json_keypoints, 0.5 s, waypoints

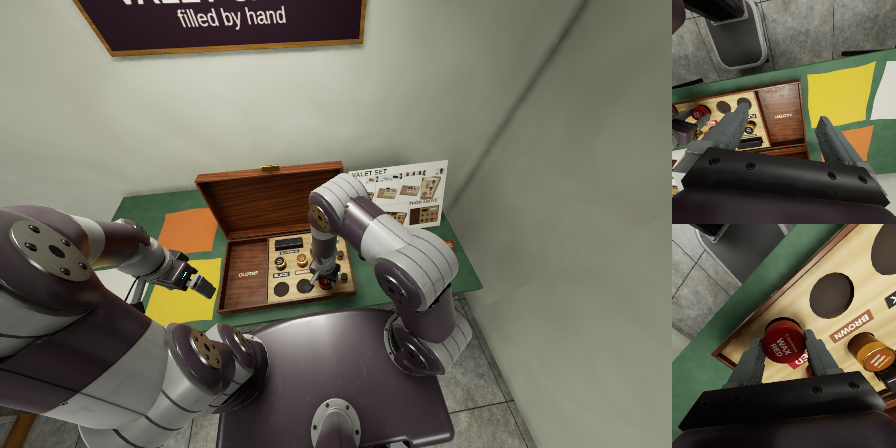R 321 -15 875, 1 1 -100, 50 87 1, 55. L 250 322 1125, 1 1 -100, 34 94 1, 94. Base. Head -8 55. Camera 13 -9 1671, 57 -8 -82, -14 -99 0
{"right": {"points": [320.0, -16.0, 994.9, 302.5, -47.9, 874.4, 340.1, 17.5, 875.3]}, "left": {"points": [249.2, 321.2, 1244.8, 269.5, 375.3, 1125.2, 230.5, 268.2, 1124.4]}, "base": [0.0, 0.0, 0.000], "head": [-0.140, 0.960]}

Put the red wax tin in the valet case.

{"right": {"points": [320.2, -17.5, 988.6, 304.2, -46.9, 868.2, 338.9, 13.4, 869.0]}, "left": {"points": [249.5, 320.9, 1244.7, 269.7, 375.3, 1125.2, 230.7, 268.2, 1124.3]}, "base": [0.2, -0.2, 0.000]}
